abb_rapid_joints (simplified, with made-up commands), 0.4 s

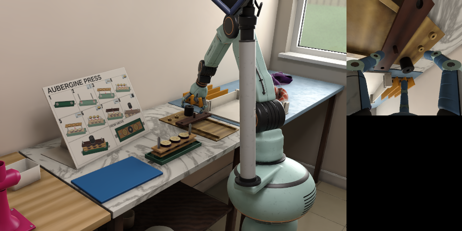R joints 26 21 111 16 16 -40, 492 -242 94, 40 -17 -90, 92 4 39, 96, tips 0 -56 146, 48 28 147, -48 28 147. Torso joints 274. Base. Camera -595 1218 721, 60 -72 -36, -75 -65 5
MoveAbsJ [26.2,20.7,111.2,15.8,15.9,-39.9], v10, fine, tool0;
g_MoveTo 95.6;
Set_thumb [0.0,-55.7,146.4];
Set_index [48.1,28.0,146.8];
Set_middle [-48.5,28.2,146.6];
Set_torso [273.8];
Set_base [0.0,0.0,0.0];

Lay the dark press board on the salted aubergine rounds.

MoveAbsJ [26.0,21.6,111.6,16.8,14.5,-40.8], v30, fine, tool0;
g_MoveTo 95.7;
Set_thumb [0.0,-55.4,146.2];
Set_index [48.5,28.1,146.8];
Set_middle [-48.5,28.4,146.7];
Set_base [-0.1,0.0,0.0];
